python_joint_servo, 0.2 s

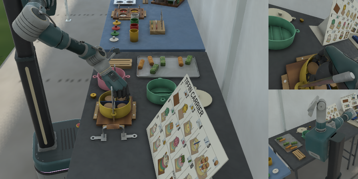R joints 72 100 -118 120 14 -52 124, 335 -482 56, 15 6 -99, 52 -85 3, 22, tips 15 21 124, 15 71 125, 7 45 62, -10 43 56, -22 41 51. Torso joints 773. Base. Camera 132 -1556 867, 19 79 -58, 97 -24 -1
arm.servo_j([1.255, 1.741, -2.052, 2.090, 0.253, -0.905, 2.156])
arm.gripper.move(0.022)
arm.move_thumb(0.015, 0.021, 0.124)
arm.move_index(0.015, 0.071, 0.125)
arm.move_middle(0.007, 0.045, 0.062)
arm.move_ring(-0.010, 0.043, 0.056)
arm.move_little(-0.022, 0.041, 0.051)
torso.move(0.773)
base.move(0.000, 0.000, 0.000)

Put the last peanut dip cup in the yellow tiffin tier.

arm.gripper.move(0.023)
arm.move_thumb(0.015, 0.020, 0.124)
arm.move_index(0.015, 0.072, 0.125)
arm.move_ring(-0.010, 0.044, 0.055)
